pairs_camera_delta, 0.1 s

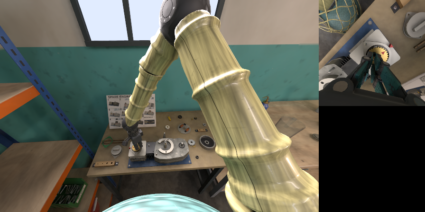R -142 267 714, 6 76 64, -58 -50 64, 7. Camera 1575, 0 -79 -61

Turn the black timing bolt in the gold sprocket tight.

position x=+0 y=+0 z=-1 rotation rx=+0.0 ry=-0.3 rz=+0.4 grip=+15
